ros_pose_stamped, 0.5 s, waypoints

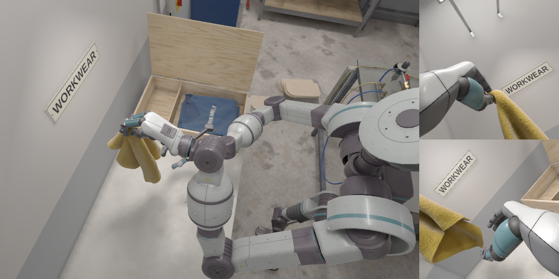R 714 46 1154, 55 81 -19, 83 -56 -2, 61, tips 21 17 153, 30 99 155, 6 99 155. L 765 162 1496, 81 1 -58, -58 1 -81, 0, tips 22 -53 151, 28 -75 155, 6 -69 154. Base. Camera 459 533 2146, 10 -54 -84, -96 -28 6
right_pose: {position: {x: 0.7136, y: 0.0464, z: 1.1542}, orientation: {x: -0.683, y: -0.356, z: -0.560, w: 0.304}}
right_gripper: {position: 0.0611}
right_thumb: {thumb_x: 0.0212, thumb_y: 0.0175, thumb_z: 0.1532}
right_index: {index_x: 0.0297, index_y: 0.0988, index_z: 0.1551}
right_middle: {middle_x: 0.0058, middle_y: 0.0993, middle_z: 0.1547}
left_pose: {position: {x: 0.7647, y: 0.1617, z: 1.4958}, orientation: {x: -0.628, y: 0.629, z: -0.320, w: 0.327}}
left_gripper: {position: 0.0000}
left_thumb: {thumb_x: 0.0225, thumb_y: -0.0531, thumb_z: 0.1512}
left_index: {index_x: 0.0276, index_y: -0.0751, index_z: 0.1552}
left_middle: {middle_x: 0.0057, middle_y: -0.0689, middle_z: 0.1535}
base: {forward: 0.0000, left: 0.0000, turn_left: 0.000}

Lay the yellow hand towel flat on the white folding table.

right_pose: {position: {x: 0.7327, y: 0.0450, z: 1.1752}, orientation: {x: -0.637, y: -0.410, z: -0.545, w: 0.360}}
right_gripper: {position: 0.0542}
right_thumb: {thumb_x: 0.0213, thumb_y: 0.0201, thumb_z: 0.1532}
right_index: {index_x: 0.0296, index_y: 0.0949, index_z: 0.1551}
right_middle: {middle_x: 0.0058, middle_y: 0.0965, middle_z: 0.1547}
left_pose: {position: {x: 0.7648, y: 0.1626, z: 1.5231}, orientation: {x: -0.628, y: 0.628, z: -0.322, w: 0.327}}
left_thumb: {thumb_x: 0.0260, thumb_y: -0.0805, thumb_z: 0.1385}
left_index: {index_x: 0.0287, index_y: -0.0496, index_z: 0.1447}
left_middle: {middle_x: 0.0065, middle_y: -0.0591, middle_z: 0.1494}
base: {forward: -0.0001, left: 0.0003, turn_left: 0.000}
